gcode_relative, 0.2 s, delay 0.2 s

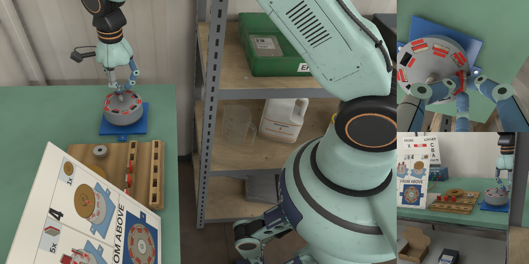R 487 -303 80, 2 -2 -100, -19 -98 2, 11, tips 0 -10 147, 9 6 148, -16 9 146. Base. Camera 336 367 584, -8 -69 -72, -100 8 4

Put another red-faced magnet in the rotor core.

G91 G1 X0.1 Y0.0 Z-0.5 A0.0 B0.0 C0.0 S0.0
